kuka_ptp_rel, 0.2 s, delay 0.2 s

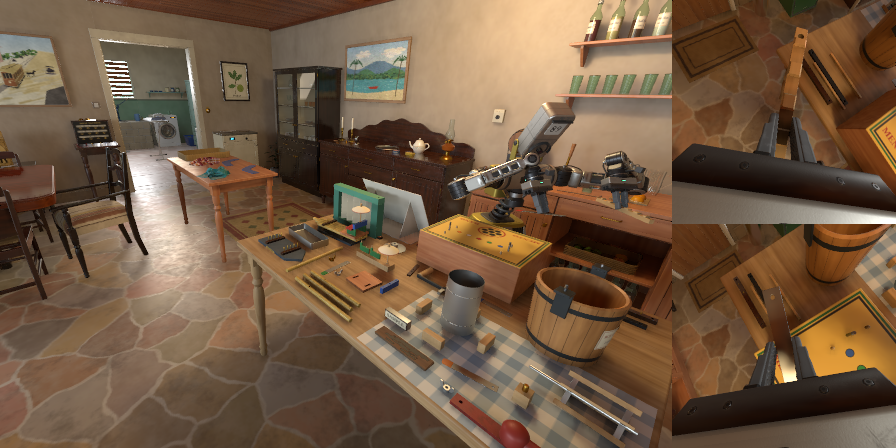R joints 87 53 -55 128 -101 100 57, 421 -182 318, 53 11 -84, 21 -98 0, 23. L joints 87 53 -54 128 -100 101 57, 419 185 322, 54 -11 -84, -20 -98 0, 17. Torso joints 384. Base. Camera 1458 -1181 729, -91 14 -39, 14 99 2

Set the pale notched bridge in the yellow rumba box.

R: PTP_REL {A1 -0.10, A2 0.12, A3 0.01, A4 -0.08, A5 -0.02, A6 -0.13, A7 -0.16}
R: GRIP(0.0)
L: PTP_REL {A1 0.03, A2 -0.18, A3 -0.10, A4 -0.12, A5 -0.09, A6 0.05, A7 0.02}
L: GRIP(0.0)
SET_base({forward 1.1, left 0.0, turn_left -1.53})
